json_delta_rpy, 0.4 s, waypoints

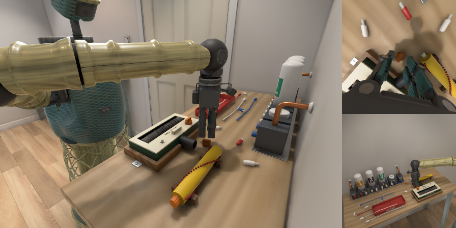R 722 117 63, 0 0 -100, 60 -80 0, 34. Camera 984 -297 335, -66 63 -41, 70 71 -3

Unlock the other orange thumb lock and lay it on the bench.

{"arm": {"position": {"x": -20.3, "y": 1.4, "z": 42.9}, "rotation": {"roll": 0.1, "pitch": -0.2, "yaw": 24.2}}}
